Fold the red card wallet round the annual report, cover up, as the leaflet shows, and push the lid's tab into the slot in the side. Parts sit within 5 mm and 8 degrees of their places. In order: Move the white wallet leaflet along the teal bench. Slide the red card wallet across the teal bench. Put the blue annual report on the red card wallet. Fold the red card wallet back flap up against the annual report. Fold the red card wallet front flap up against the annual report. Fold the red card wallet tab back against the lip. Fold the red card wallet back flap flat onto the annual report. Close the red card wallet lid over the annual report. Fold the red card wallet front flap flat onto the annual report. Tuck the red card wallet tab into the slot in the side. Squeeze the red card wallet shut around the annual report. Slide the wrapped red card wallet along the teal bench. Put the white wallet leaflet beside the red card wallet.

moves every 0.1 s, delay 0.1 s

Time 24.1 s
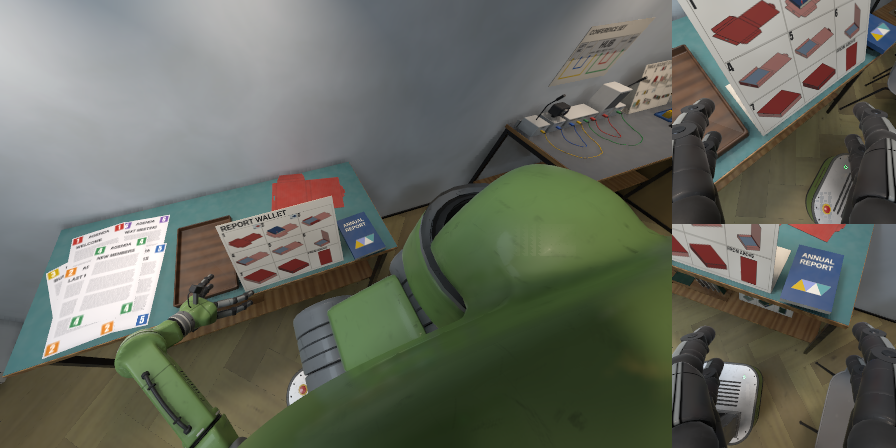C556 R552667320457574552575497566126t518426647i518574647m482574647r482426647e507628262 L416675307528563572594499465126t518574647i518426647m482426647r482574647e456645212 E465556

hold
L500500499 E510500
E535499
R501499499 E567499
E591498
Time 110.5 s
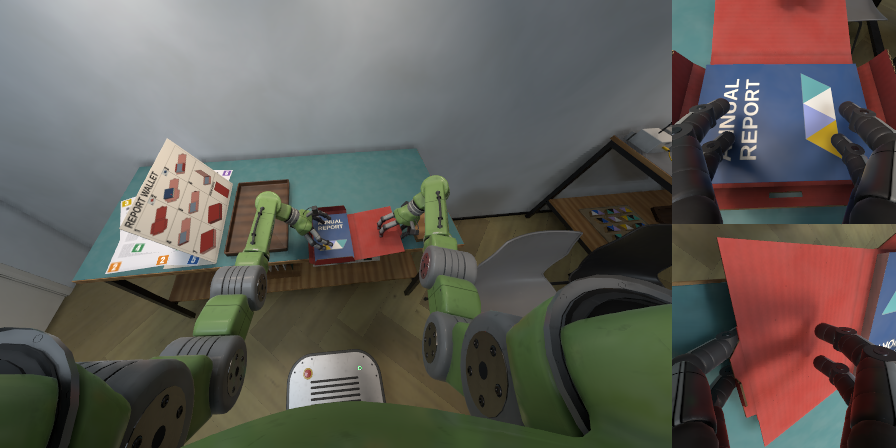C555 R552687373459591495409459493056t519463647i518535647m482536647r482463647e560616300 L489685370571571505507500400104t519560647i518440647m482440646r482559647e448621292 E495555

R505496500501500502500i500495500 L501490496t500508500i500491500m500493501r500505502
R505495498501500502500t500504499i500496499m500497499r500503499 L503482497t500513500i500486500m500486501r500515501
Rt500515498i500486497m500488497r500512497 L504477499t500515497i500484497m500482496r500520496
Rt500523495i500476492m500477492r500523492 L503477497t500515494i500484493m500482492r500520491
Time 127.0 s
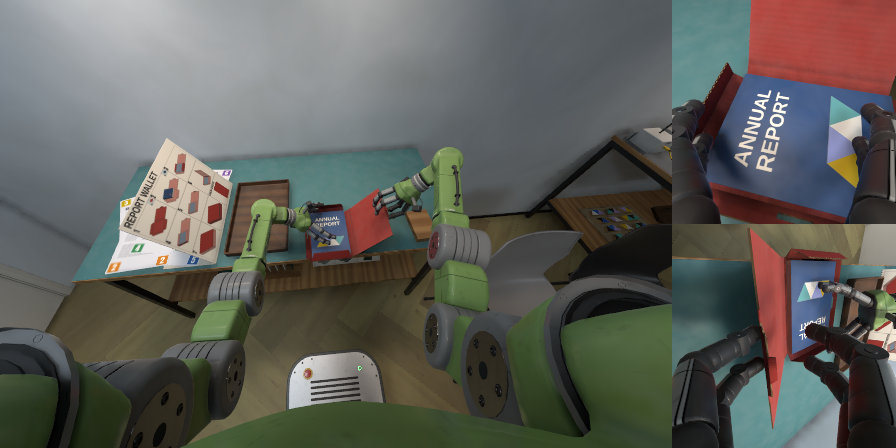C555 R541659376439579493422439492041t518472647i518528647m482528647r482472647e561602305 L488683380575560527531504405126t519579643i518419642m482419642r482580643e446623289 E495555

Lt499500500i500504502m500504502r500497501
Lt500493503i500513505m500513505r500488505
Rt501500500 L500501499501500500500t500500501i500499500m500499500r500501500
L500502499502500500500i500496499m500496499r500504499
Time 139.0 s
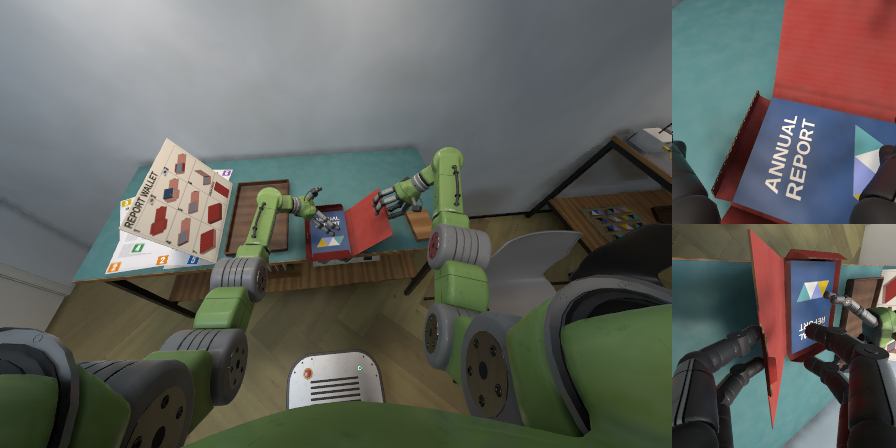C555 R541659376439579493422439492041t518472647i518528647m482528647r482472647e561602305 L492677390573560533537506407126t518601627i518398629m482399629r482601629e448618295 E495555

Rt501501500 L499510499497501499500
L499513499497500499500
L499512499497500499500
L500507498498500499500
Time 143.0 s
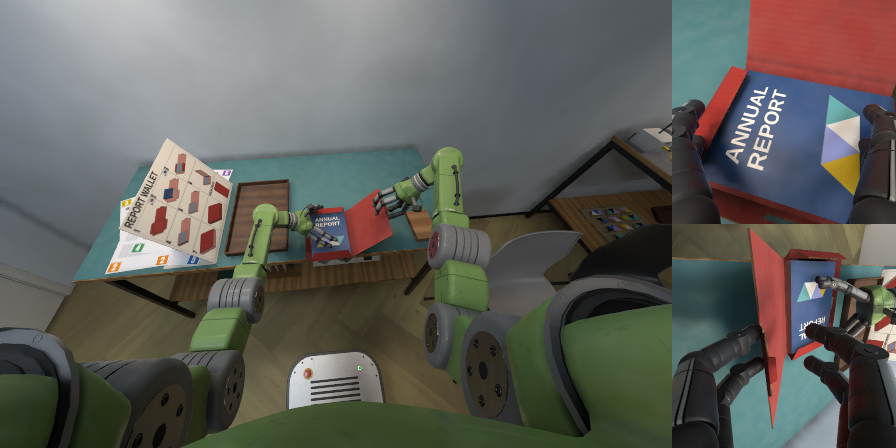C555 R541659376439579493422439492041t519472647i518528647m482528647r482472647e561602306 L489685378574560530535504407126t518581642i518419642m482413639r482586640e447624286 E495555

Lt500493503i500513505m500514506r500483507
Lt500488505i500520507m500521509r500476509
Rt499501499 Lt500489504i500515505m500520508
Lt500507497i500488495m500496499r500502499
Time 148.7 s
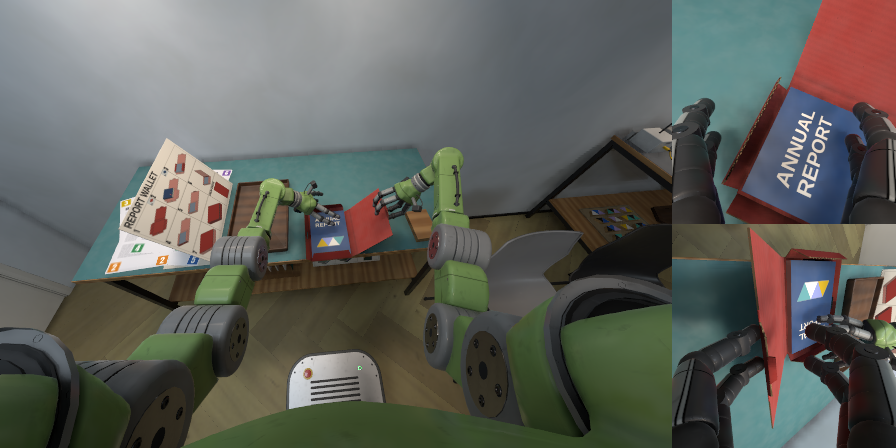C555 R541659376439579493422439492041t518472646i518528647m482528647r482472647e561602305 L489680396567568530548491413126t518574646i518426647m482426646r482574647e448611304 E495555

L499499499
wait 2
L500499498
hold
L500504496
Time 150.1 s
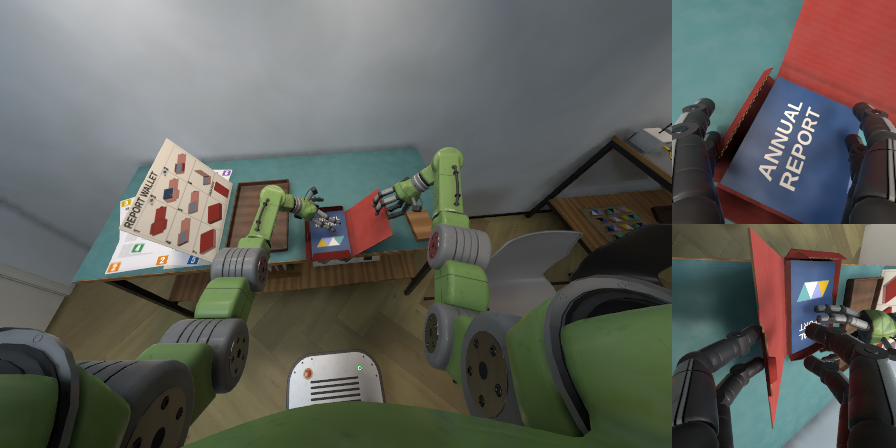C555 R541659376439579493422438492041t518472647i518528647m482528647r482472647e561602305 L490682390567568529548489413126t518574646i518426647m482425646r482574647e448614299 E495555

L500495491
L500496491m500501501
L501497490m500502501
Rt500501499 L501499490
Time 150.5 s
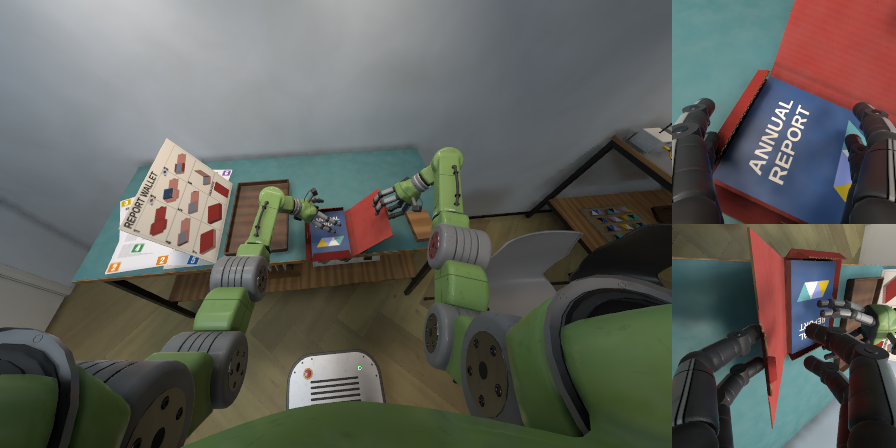C555 R541659376439579493422439492041t518472647i518528647m482528647r482472647e561602305 L490681387567568529548490413126t518574646i518426647m482424646r482574647e449616295 E495555

L501500490m500504502
L500499493
Lm500505502
hold
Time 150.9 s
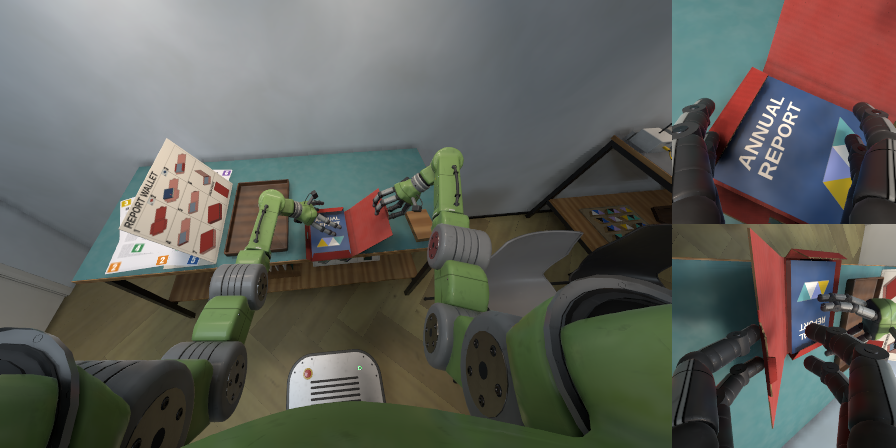C555 R541659376439579493422439492041t518472647i518528647m482528647r482472647e561602305 L490680384567568529548490413126t518574646i518426647m482424646r482574647e449618291 E495555

hold
hold
Lm500504501
hold
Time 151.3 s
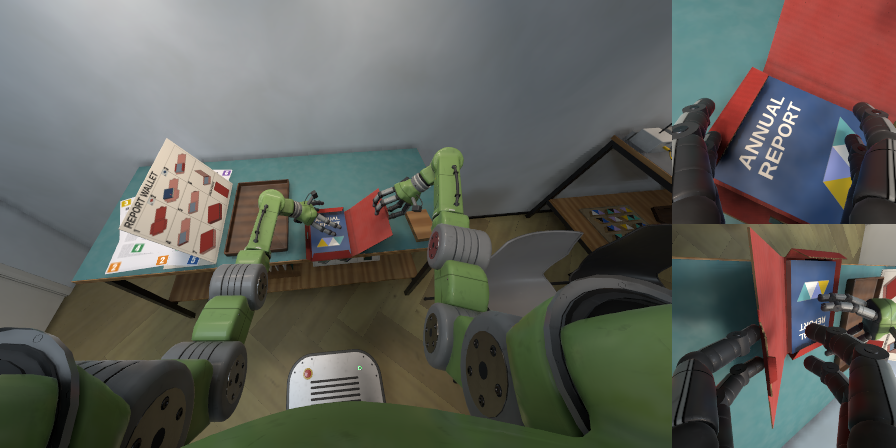C555 R541659376439579493422439492041t518472646i518528647m482528647r482472647e561602305 L490681384567568529548490413126t518574646i518426647m482426647r482574647e449618291 E495555

L500498500
L499497503
L499495505
L499495506m500502501
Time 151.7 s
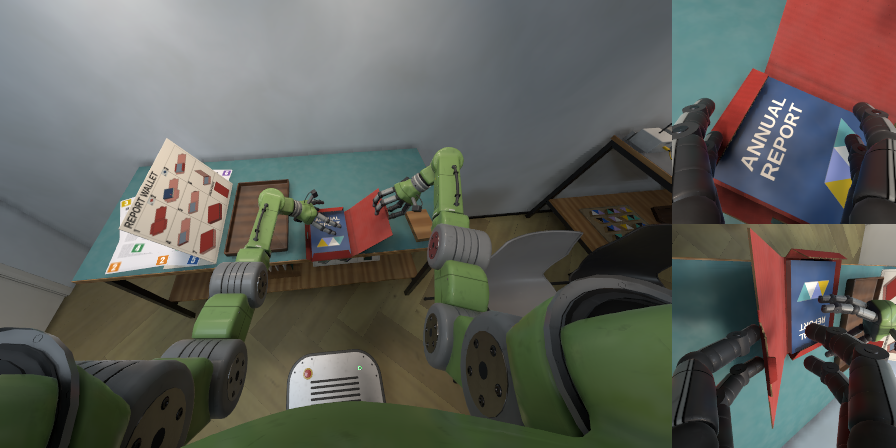C555 R541659376439579493422439492041t518472646i518528647m482528647r482472647e561602305 L490680385567568529548489413126t518574646i518426647m482427647r482574647e449617292 E495555

L499497506m500501501
L498497508
L498498509m500500501
L498499510m500499500
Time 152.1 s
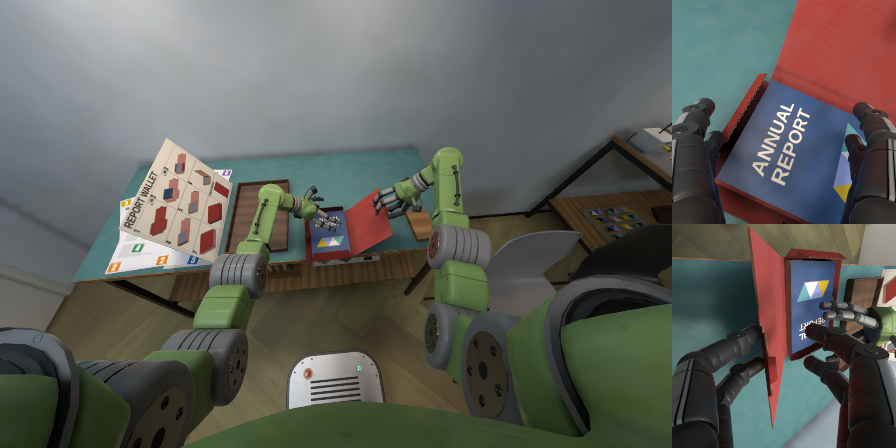C555 R541659376439579493422439492041t518472646i518528647m482528647r482472647e561602305 L490679389568568528548489413126t518574646i518426647m482428648r482574647e449615296 E495555

L498499507m500498499
hold
hold
hold
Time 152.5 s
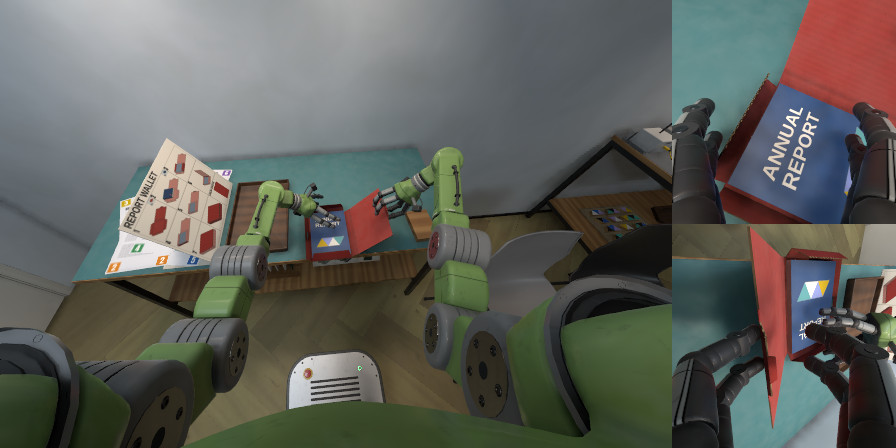C555 R541659376439579493422439492041t518472646i518528647m482528647r482472647e561602305 L489679391568568528548489413126t518574646i518426647m482426647r482574647e448613299 E495555

hold
L493503499501504500500
L486507500501508500500
L483508500500509500500
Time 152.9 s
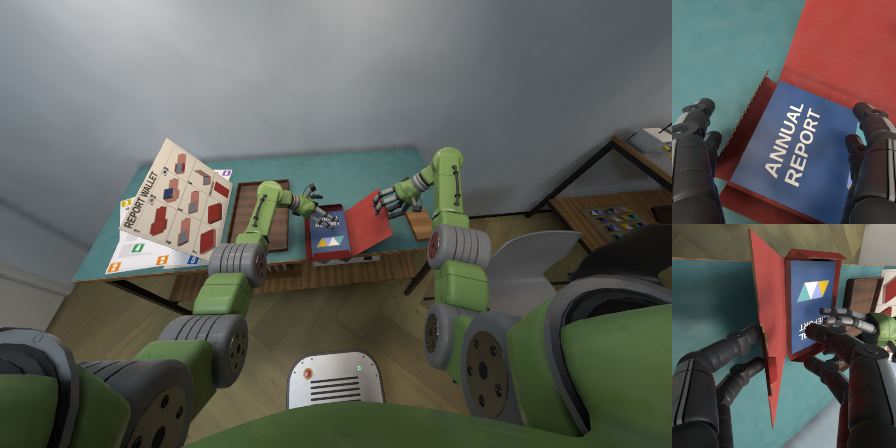C555 R541659376439579493422438492041t518472646i518528647m482528647r482472647e561602305 L488680392569568526544490411126t518574646i518426647m482426647r482574647e448612301 E495555

Rt500501500 L484507499500509500500
L489507498
L496508497
L499510496
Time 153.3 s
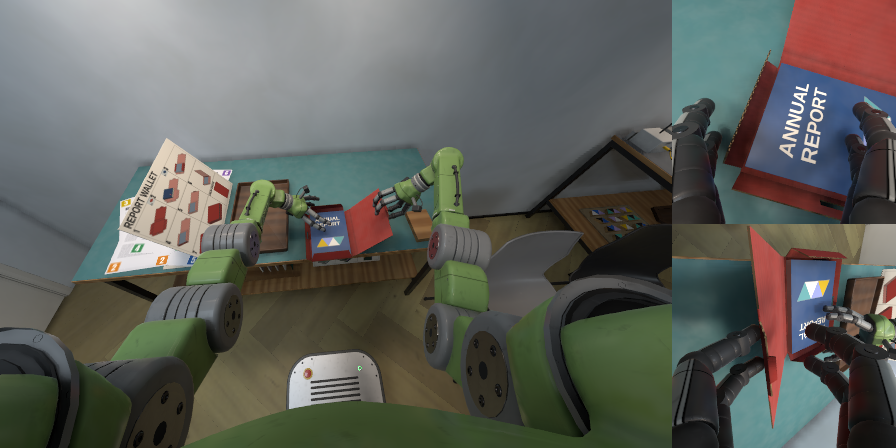C555 R541659376439579493421439492040t518472647i518528647m482528647r482472647e562602305 L483684391571568519535490407126t518574646i518426647m482426647r482574647e444607309 E495555

L500508496501500501500e500502502
L500504496e501506497
L500501495500499500500t500498500i500503500m500502500r500497500e501508495
L500501493t500495502i500506502m500506502r500493502e501512491
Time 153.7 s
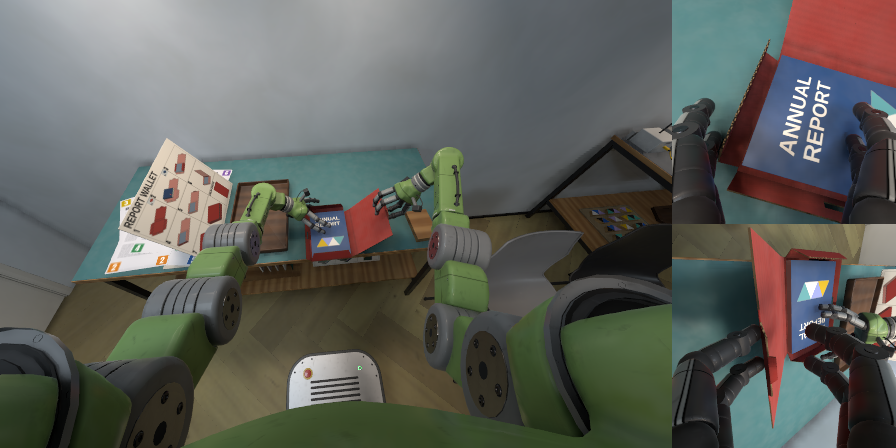C555 R541659376439579493422439492040t518472647i518528647m482528647r482472647e561602305 L482687391571568520535490407126t518574646i518426647m482426647r482574647e443608311 E495555

L500501493501499501500t500490503i500514504m500514504r500485504e502514488
L500500493502498501500t500482504i500527505m500528506r500472506
Re500505502 L501500493t500482503i500528504m500530505r500469506
L501502493502499501500t500478502i500534501m500540503r500459504
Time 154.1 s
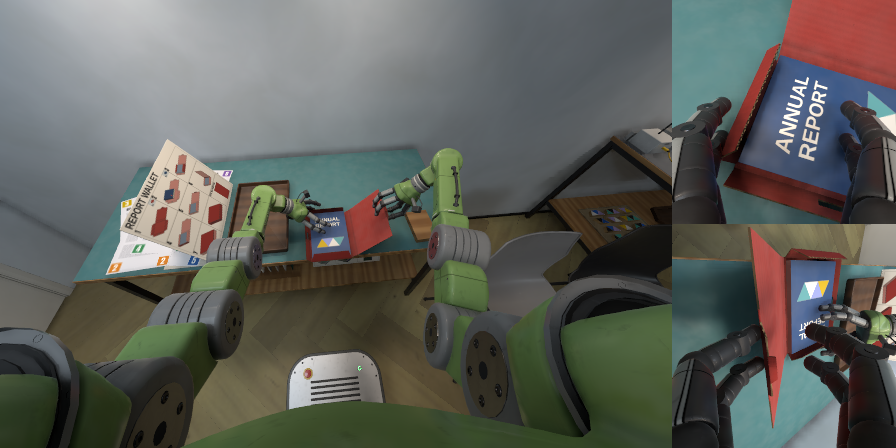C555 R541660376439579493422439492040t518472647i518528647m482528647r482472647e561603305 L482687390570568522537492408097t518559650i518446652m482436649r482565649e444614306 E495555

L502504492503499501500t500484501i500525500m500536502r500464502
Rt500500501 L502504492503499501500t500489501i500518499m500530500r500465501
Rt500500501 L502505493502499501500t500496500i500507499m500526499r500470500
Rt501500500 L502506493502499502500t500505500i500493500m500517500r500483500
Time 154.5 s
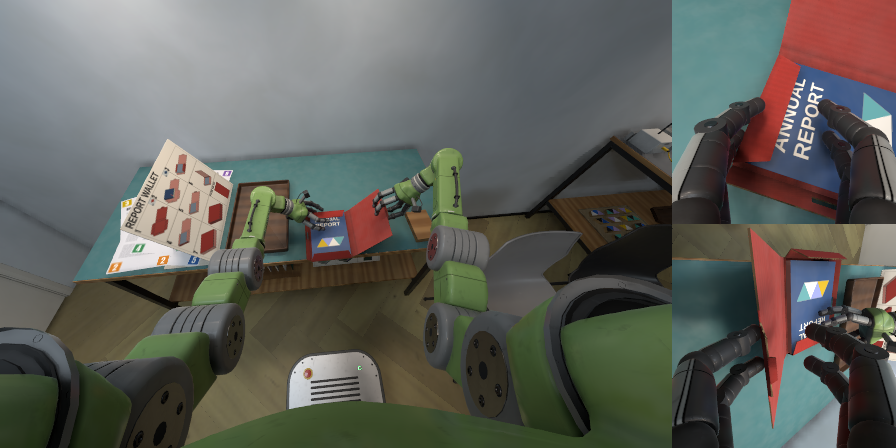C555 R541660376439579493422439492041t518472647i518528647m482528647r482472647e561604306 L482685390569568525539493408049t518540652i518475652m482450652r482548653e445618301 E495555

Rt500500499 L502507492502498502500t500511497i500479498m500504497r500498497
Lt500519495i500467495m500491494r500513494
Lt500516495i500472494m500490494r500516494
Rt500501500 Lt500510497i500482496m500490495r500518495
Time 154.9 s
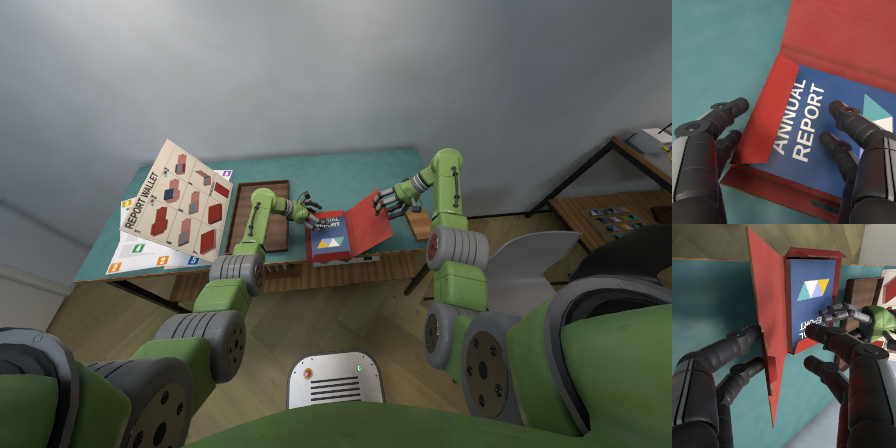C555 R541660376439579493422439492041t519471647i518528647m482528647r482472647e561604305 L483686389569568526540494409086t518554648i518452650m482445649r482548649e445620298 E495555

Lm500494497r500516496
Lr500512497
hold
Lm500502501
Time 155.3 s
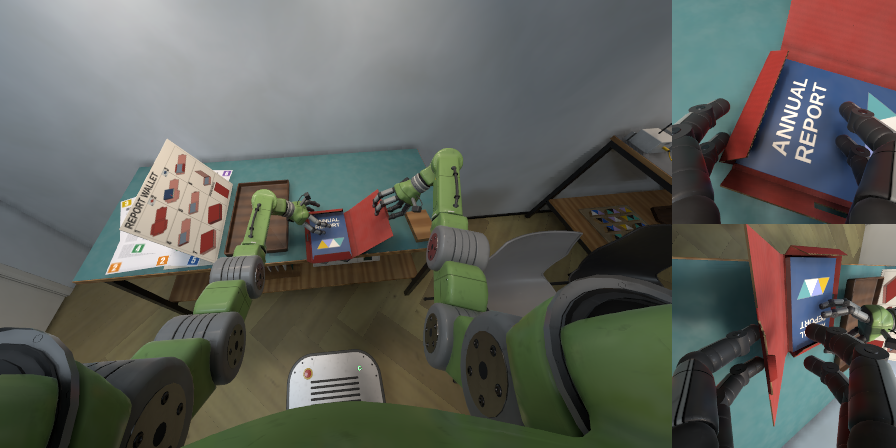C555 R541660376439579493422439492041t519472647i518528647m482528647r482472647e561604305 L483686388568568526541495409104t518560646i518440647m482436645r482564645e445621297 E495555

Lr500502500
Lm500504502r500500501
Lm500505502r500499502
Lr500498502
Rt499502500 Lm500506501r500496502
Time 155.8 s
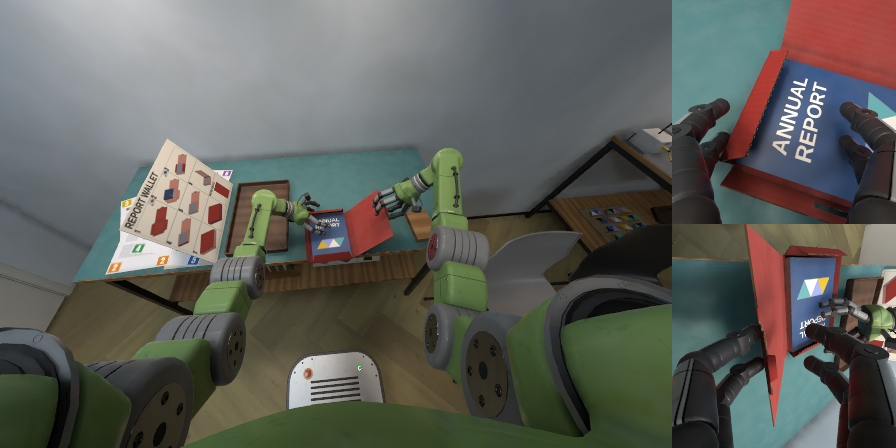C555 R541660376439579493422439492041t519472647i518528647m482528647r482472647e561604305 L483686388568568527541495409105t518561646i518440647m482436646r482566645e445621297 E495555

Lm500506501r500495501
Lr500494501
Rt500501499 Lm500506502r500493502
Lr500492502
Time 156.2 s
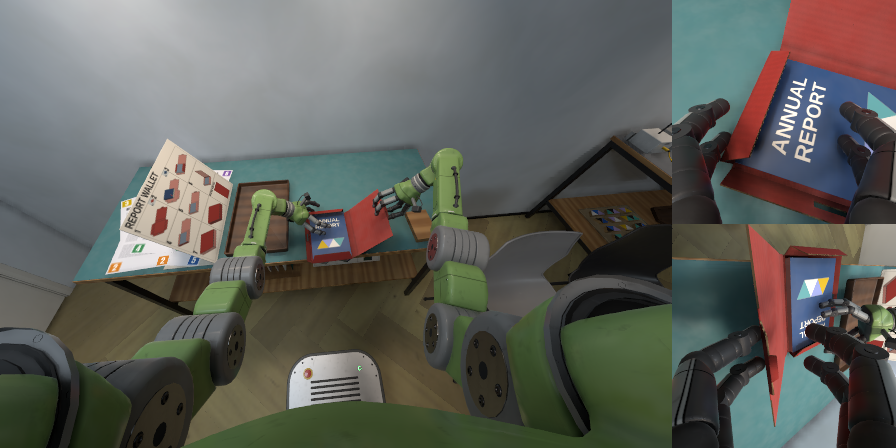C555 R541660376439579493422439492040t518473647i518528647m482528647r482472647e561604305 L483686388568568527541495409105t518561646i518440647m482437646r482566645e445621297 E495555

Lm500507502r500491502
hold
Rt501500500 Lm500507501r500490502
Lm500507501r500489502
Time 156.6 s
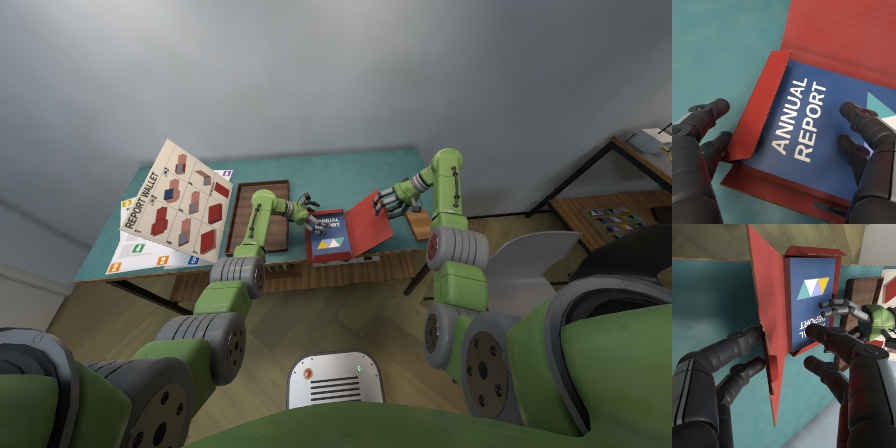C555 R541660376439579493422439492040t518473646i518528647m482528647r482472647e561604305 L483686388568568527541495409105t518561646i518440647m482439647r482565646e445621297 E495555

Lr500488502
Lr500488502
Lm500506501r500488502
Lr500488502
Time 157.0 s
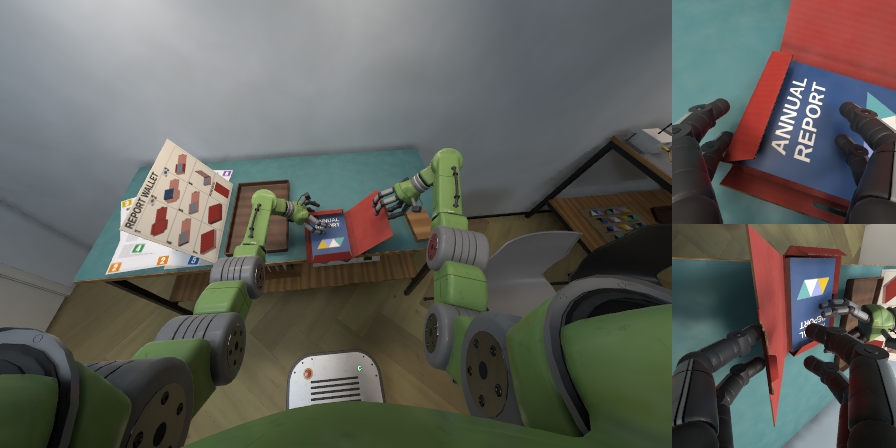C555 R541660376439579493422439492040t519472646i518528647m482528647r482472647e561604305 L483686388568568527541495409105t518561646i518440647m482440647r482563646e445621297 E495555

hold
Rt499500501 Lr500488502
L500503497500499500500t500499501i500502501m500504501r500493502
L500503496t500494501i500509501m500509501r500489502
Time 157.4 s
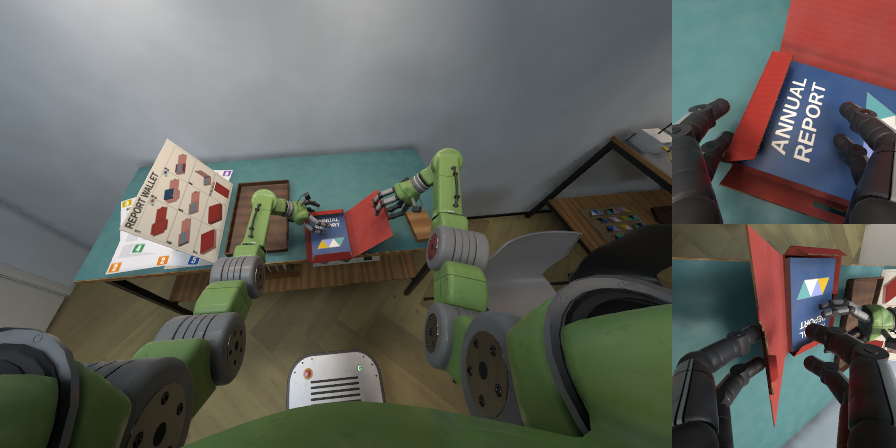C555 R541660376439579493422439492041t518472647i518528647m482528647r482472647e561604305 L483686388568568526541495409105t518561646i518440647m482440647r482561646e445621297 E495555

L501503496500499500500t500488501i500518501m500518501r500481501
L501503496t500480500i500529499m500531500r500468500
Rt500500499 L501503496500498500500t500483500i500526499m500531500r500468500
Lt500507499i500488499m500498500r500503500
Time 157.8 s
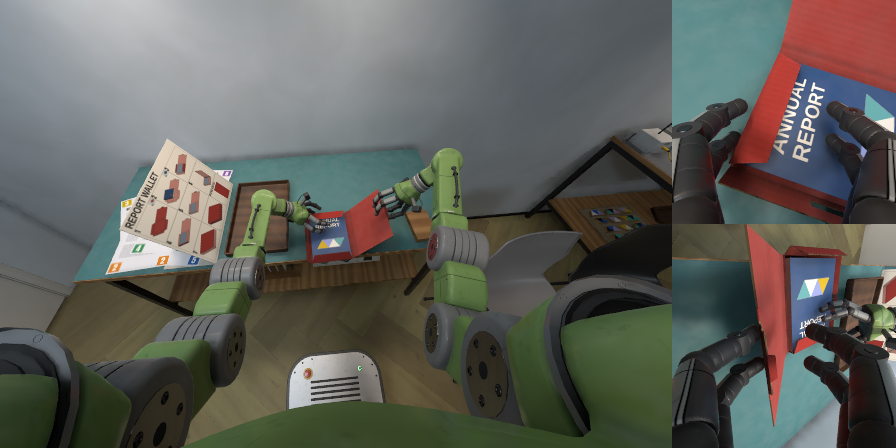C555 R541660376439579493422439492041t518472647i518528647m482528647r482472647e561604305 L483686388568568527542493410066t518544648i518462647m482449647r482548647e445621297 E495555

Rt501500499 L501505495t500512499i500480500m500496499r500510499
Li500480499m500495498r500514499e500496498
Rt501501500 Lr500514499
Lr500512499
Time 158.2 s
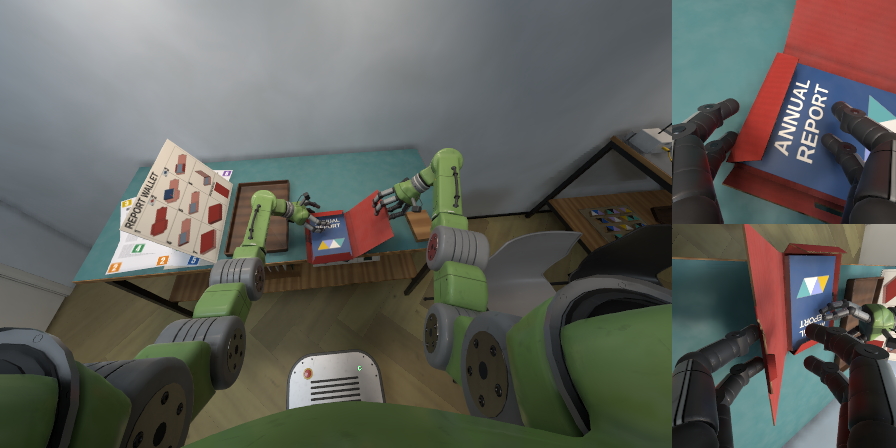C555 R541660376439579493422439492042t519471646i518528647m482528647r482472647e561604305 L483686388568568527543493410089t518553647i518448647m482444646r482550647e445621296 E495555

Lr500510499
Rt500502500 Lm500503500
Rt499502500
Lm500504501
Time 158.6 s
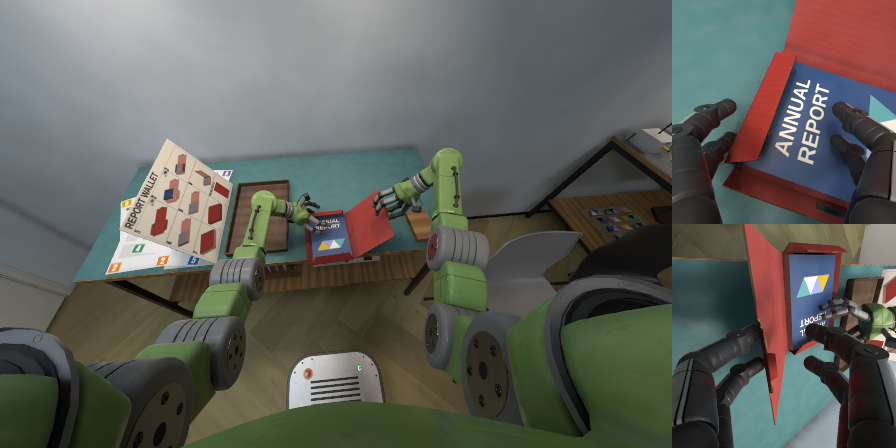C555 R541660376439579493422439492041t519472647i518528647m482528647r482472647e561604305 L483686387568568527543493410091t518553646i518446646m482443646r482558646e445621296 E495555

Lm500504501r500502500
Lm500505501r500501500
Lr500500501
Lm500506501r500499501
hold
Rt500500499 L501504496m500507501r500498501
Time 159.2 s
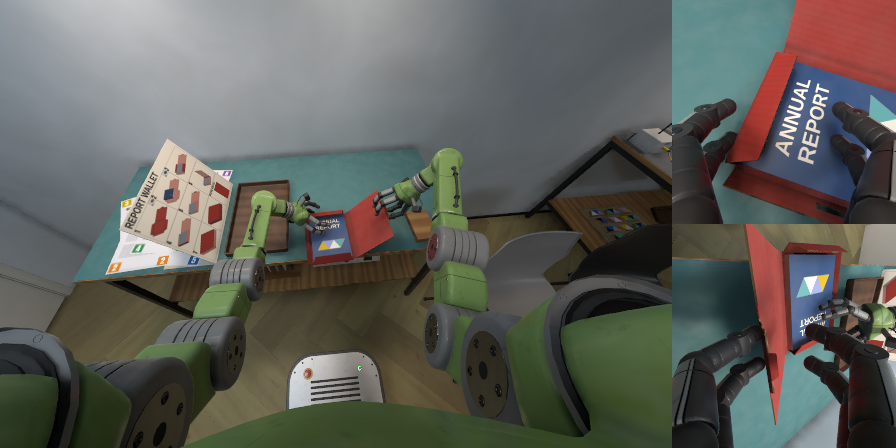C555 R541660376439579493422439492040t518473647i518528647m482528647r482472647e561604305 L483686388568568528543493410091t518553646i518446646m482444646r482558646e445621296 E495555

L501506496502499501500r500497501
L501507495r500496501
Lr500495501
Rt500500501 L502508494501499501500t500499500i500502500m500501500r500494501
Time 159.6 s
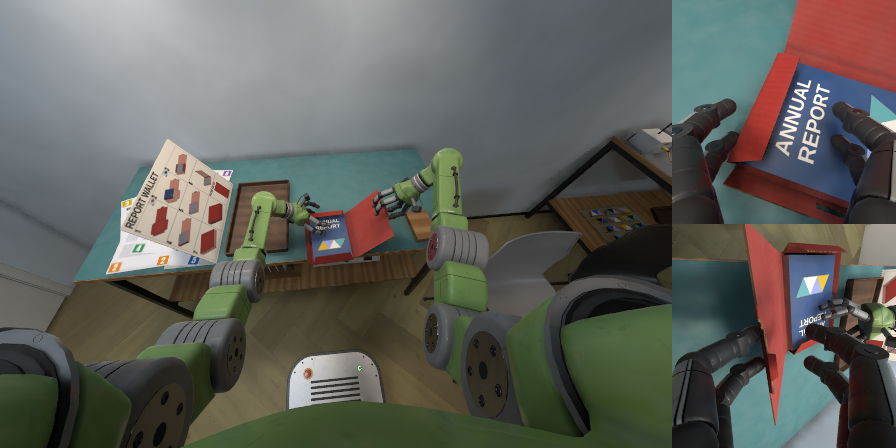C555 R541660376439579493422439492041t518472646i518528647m482528647r482472647e561604306 L483686388568568529544494410091t518553646i518446646m482446647r482558646e445622296 E495555

L502508493t500497500i500507500m500507500r500492501
L502508493501498502500t500489500i500518500m500518500r500481501
Rt500501500 L501508493t500479499i500531497m500534497r500467499
L501508494501498501500i500527497m500533497r500466499
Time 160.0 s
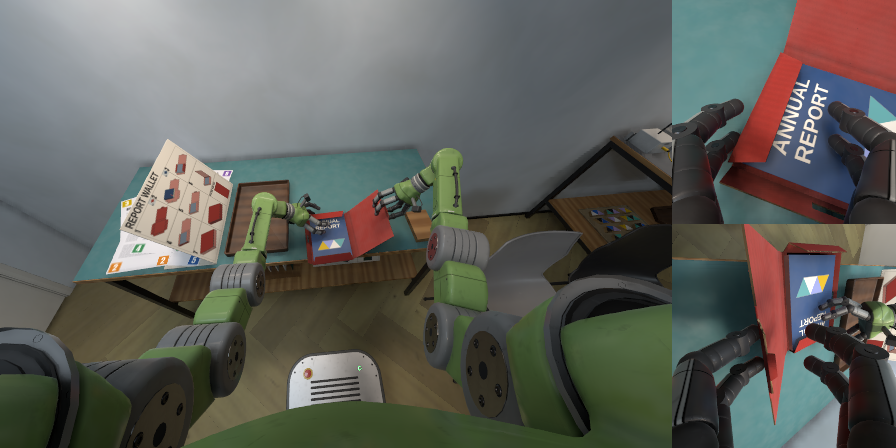C555 R541660376439579493422439492041t518471647i518528647m482528647r482472647e561604306 L483686387567568530546494411073t518546647i518458647m482449647r482555646e446623294 E495555

L501508495t500488499i500519497m500532496r500466498
Rt501501500 Lt500514501i500478502m500501500r500501501
Lr500506501
Rt501502500 Lr500509501
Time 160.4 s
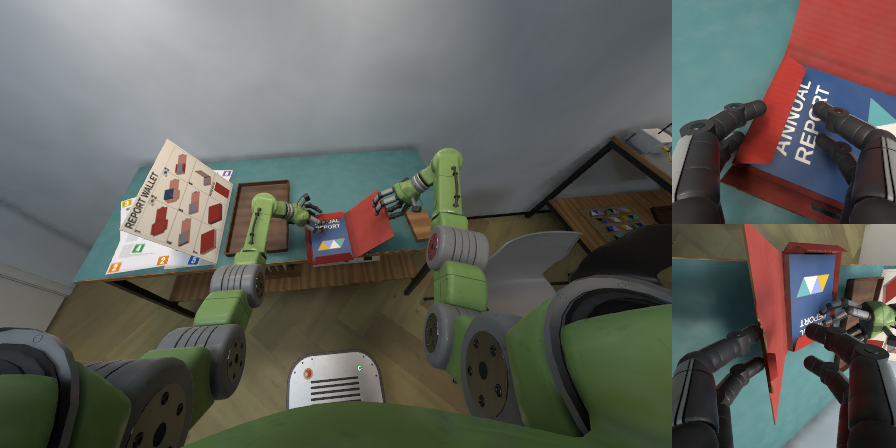C555 R541660376439579493422439492041t519472647i518528647m482528647r482472647e561604305 L483686387567568531547494412056t518540647i518468646m482450647r482542646e446623293 E495555

Lm500503500r500510501
Lr500511501
Rt499501499 Lm500506500r500512501
Rt499500499 Lr500513501
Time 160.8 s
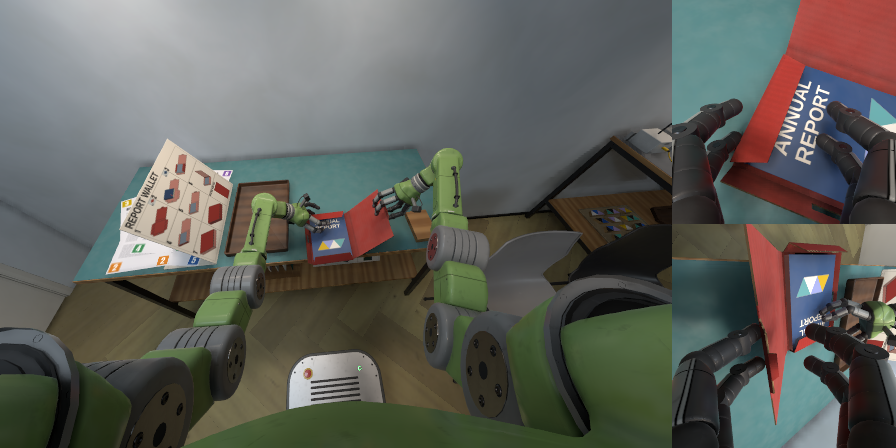C555 R541660376439579493422439492040t519473647i518528647m482528647r482472647e561604305 L483686387567568531547494412080t518548647i518452647m482448647r482542646e446624293 E495555

Lm500507500r500514501
L502509494501501501500t500504500i500495500m500502500r500520500
L502509497501503502500t500506500i500494500m500500499r500523499
L501508499502504502500t500504500i500496500
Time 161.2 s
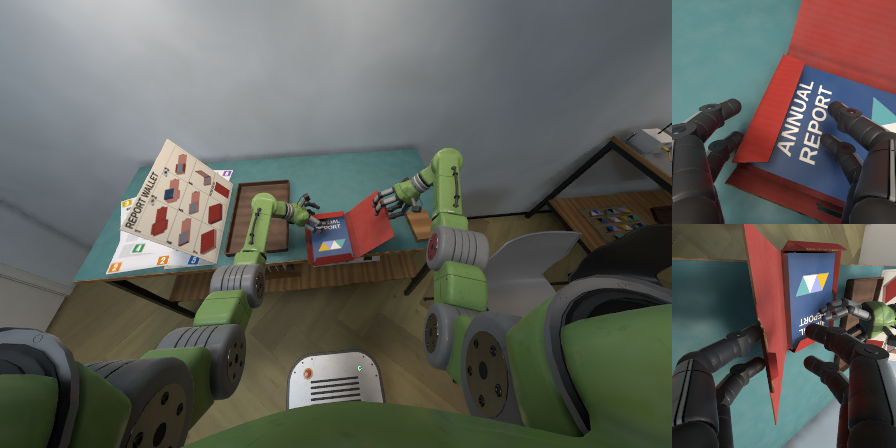C555 R541660376439579493422439492041t518472646i518528647m482528647r482472647e561604306 L483686388567567531546495411085t518550647i518450647m482450647r482549647e446623293 E495555

L501506500502505502500t500507500i500493500m500494500r500521497
L500502501502504502500t500503500i500497500m500497501r500513498
L500497501502503501500t500507500i500492500m500491501r500515497
L500489500501502501500t500502500i500497500m500496500r500504499
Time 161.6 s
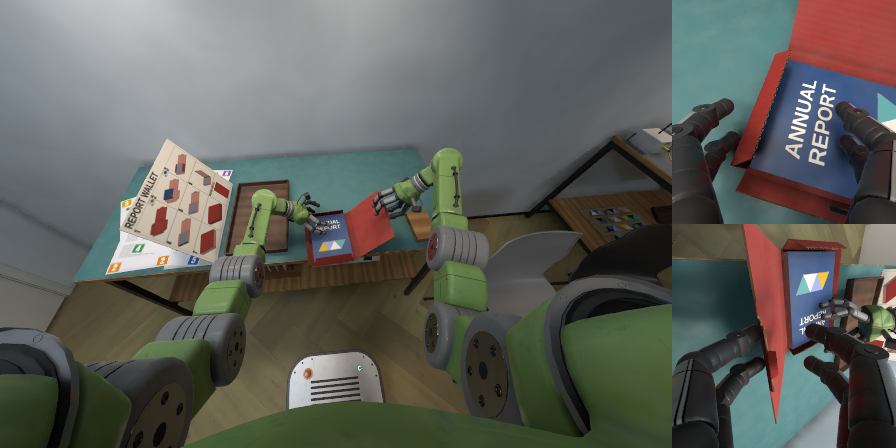C555 R541660376439579493422439492040t518472646i518528647m482528647r482472647e561604305 L483686389568568527541496409097t518557647i518444647m482445646r482567645e445620297 E495555

Rt500500501 L502479496t500507500i500493500m500492500r500499501
L504476488502501500500t500504500i500496500m500496500r500491503
L505478480505505499500t500508500i500491500m500491500r500497502
Rt500501500 L504483472507509498500t500503499i500496499m500496499r500497501
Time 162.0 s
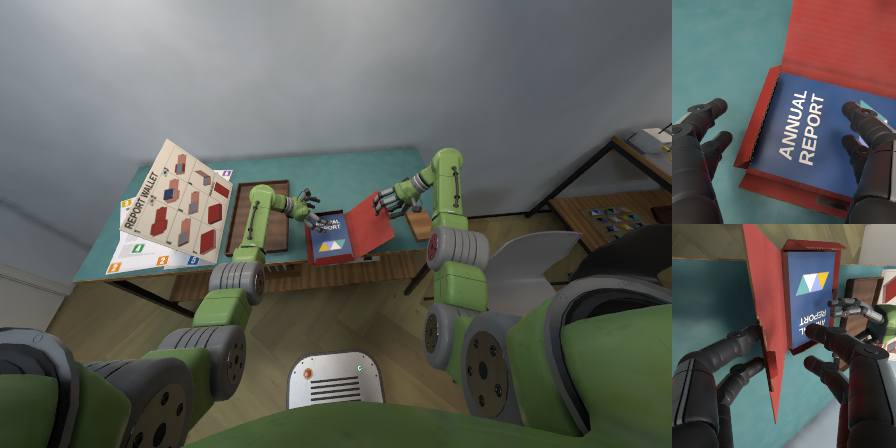C555 R541660376439579493422439492041t518472647i518528647m482528647r482472647e561604305 L484678386568568527538499408111t518564647i518437647m482437647r482568646e446621294 E495555

L502489465507512497500t500507500i500492500m500492500r500505501
L501494462507513496500t500509498i500489497m500489497r500510498
L500498461506514495500t500514495i500485494m500485494r500514494
L500503466504511496500t500516492i500484491m500484491r500516491
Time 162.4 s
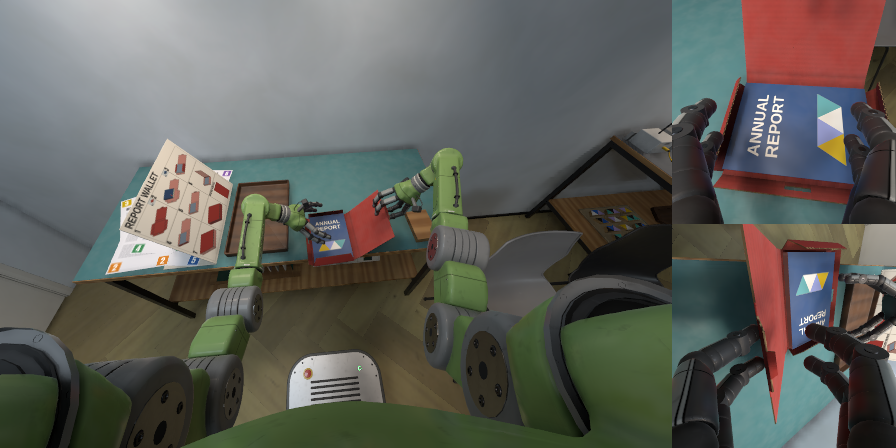C555 R541660376439579493422438492041t518472647i518528647m482528647r482472647e561604305 L485674371575563523523508403126t518573646i518426646m482426645r482575646e446627281 E495555

Rt500501499 L500512478502506498500t500519489i500482489m500482489r500518489
L500514489t500519485i500480487m500480487r500520487
Rt500501499 L500508496t500514488i500484490m500484490r500515490
Lr500512492
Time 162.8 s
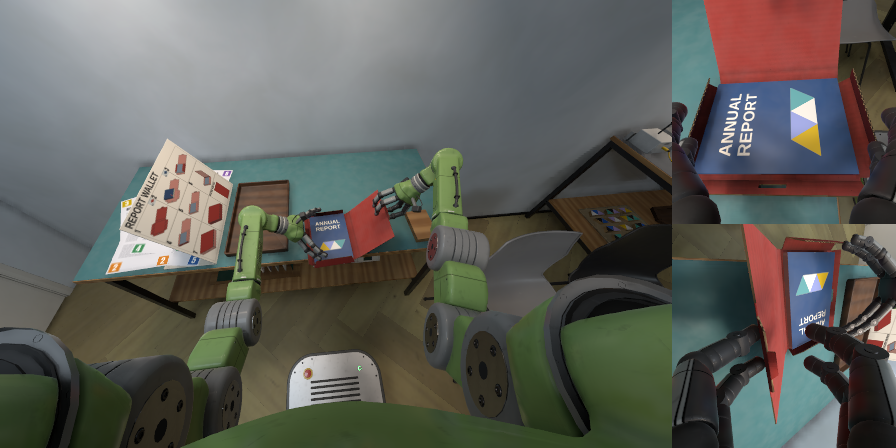C555 R541660376439579493422438492041t518472646i518528647m482528647r482472647e561604305 L485678363578560518515510402126t518597631i518404633m482404633r482596633e445631275 E495555

Lr500508494
hold
Lr500499500
Rt500501500 Lr500498502
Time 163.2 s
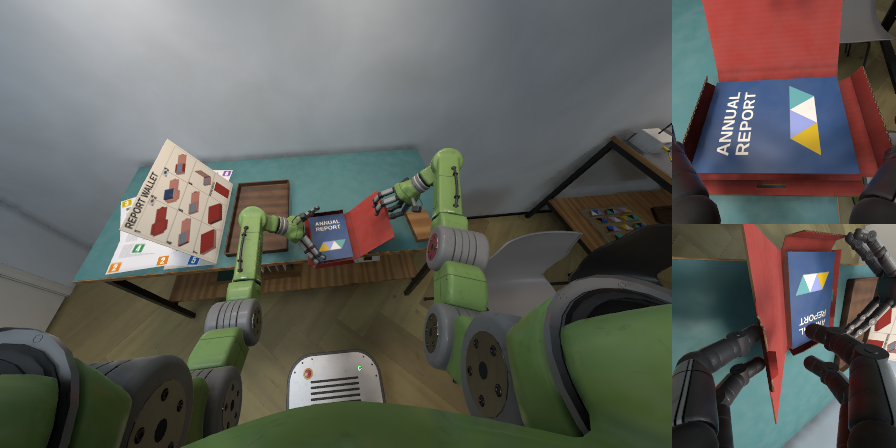C555 R541660376439579493422439492040t518472646i518528647m482528647r482472647e561604305 L485678363578560518515510402126t518601627i518397629m482397628r482605626e445631275 E495555

Lr500498502
Lr500498501
L500497500r500498501
L500495502
L500493503
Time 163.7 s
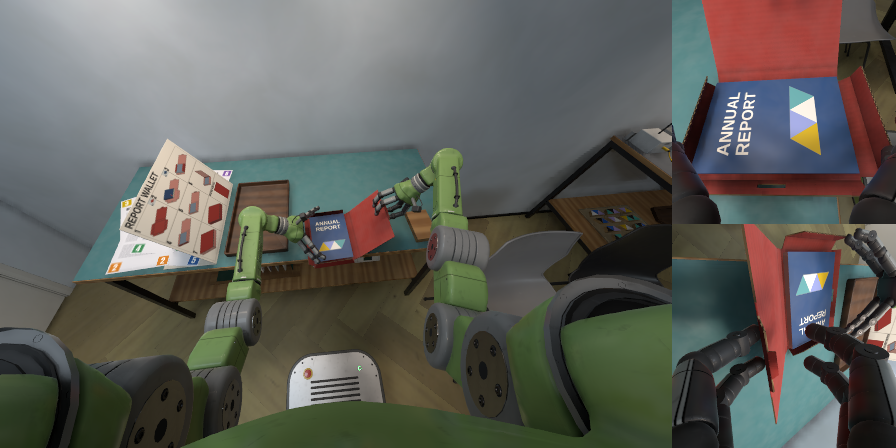C555 R541660376439579493422439492040t518472646i518528647m482528647r482472647e561604305 L485678363578560518515510402126t518601627i518397629m482397628r482602629e445631275 E495555

Rt500500501 L500493502r500501499
L500491500
L500489498
L501491491
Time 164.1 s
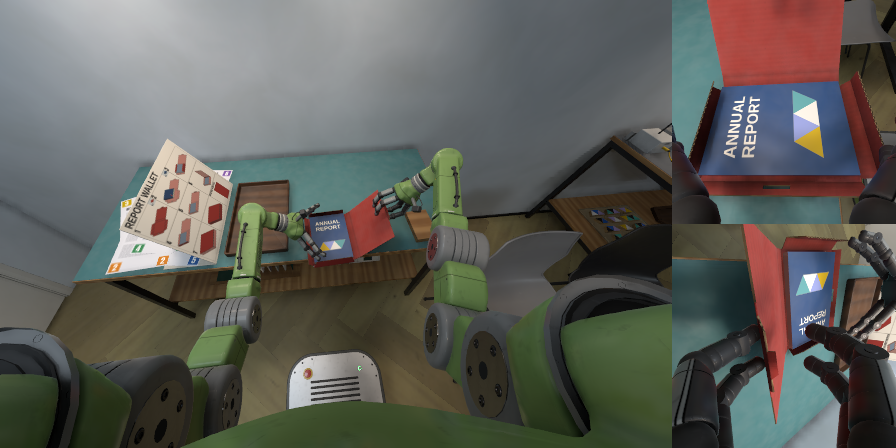C555 R541660376439579493422439492041t518472647i518528647m482528647r482472647e561604305 L486675364578560518515510402126t518601627i518397629m482397628r482601629e445630276 E495555

L502496485
L502499482502500500500
Rt500501499 L501502483504499500500
L500509489
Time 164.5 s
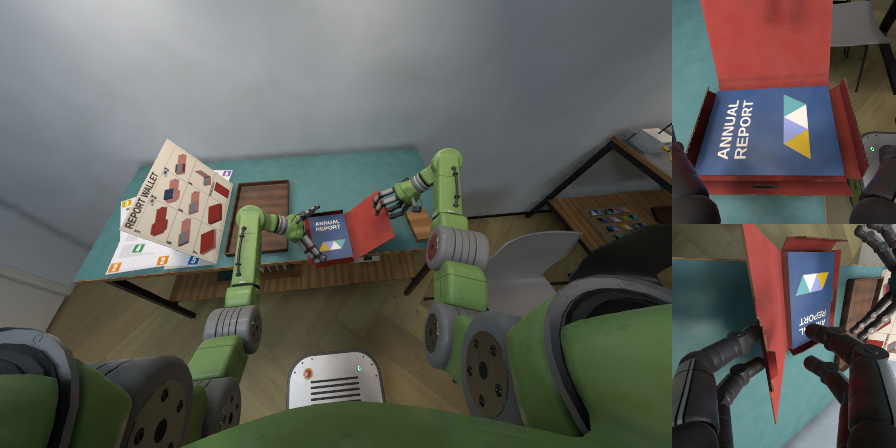C555 R541660376439579493422439492041t518472647i518528647m482528647r482472647e561604305 L486673359577560519515511402126t518601627i518397629m482397628r482601629e446631270 E495555

L500516495
L500513499
hold
hold
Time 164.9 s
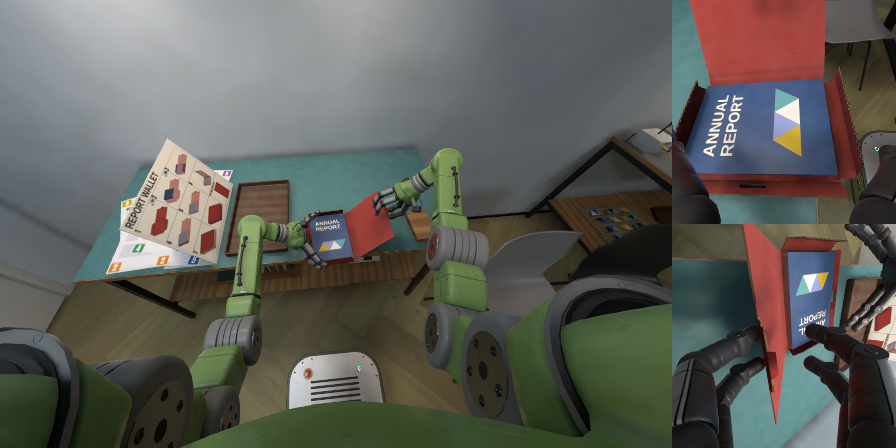C555 R541660376439579493422439492041t518472647i518528647m482528647r482472647e561604306 L487677357577560521516514402126t518601627i518397629m482397628r482601629e446633267 E495555

hold
L499500506
Rt501501500 L498500514
L497500517
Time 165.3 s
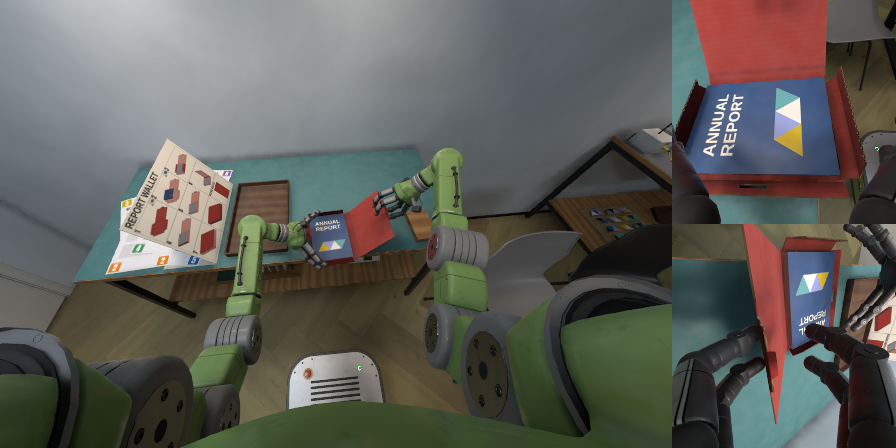C555 R541660376439579493422439492040t518472646i518528647m482528647r482472647e561604305 L486678357577560521516514402126t518601627i518397629m482397628r482601629e446633268 E495555

L497501516
L497501515
L497502513r500502499
Rt499500500 L497503512
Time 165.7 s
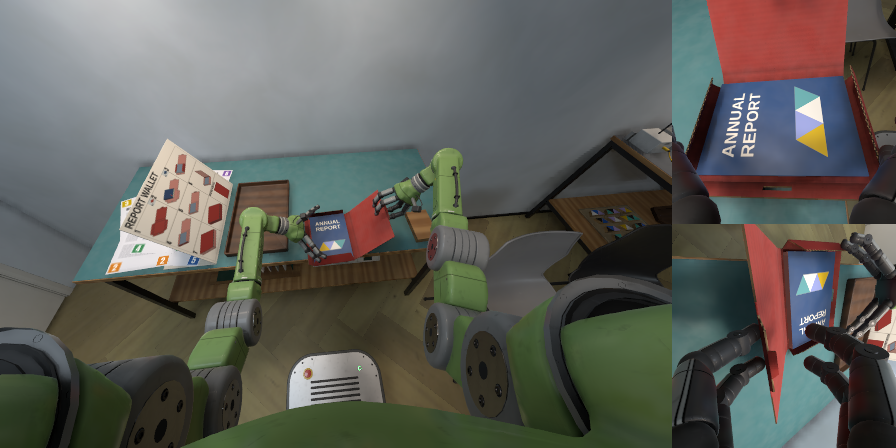C555 R541660376439579493422439492040t519472647i518528647m482528647r482472647e561604305 L485679365578560521516513402126t518601627i518397629m482397628r482601629e445631276 E495555

L497504512r500501499
L497505511500500500500
L498505509499500500500
L499503505r500499501
